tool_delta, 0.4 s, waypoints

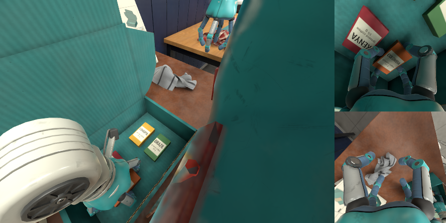R 158 166 434, -1 100 0, -52 0 -86, 78, tips 0 -49 123, 33 0 123, 0 43 123, -30 0 123. L -111 331 26, 0 100 -1, 64 0 77, 70, tips 0 44 123, 26 0 122, 0 -39 123, -27 0 123. Base. Head -58 52. Camera 349, 0 79 61, 100 0 0

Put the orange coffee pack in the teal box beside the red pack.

R500500500500500500499t500499501i500500500m500500500r500500499 L500500500500500500501t500507500i503500500m500495500r497500500 B500500500 E501500
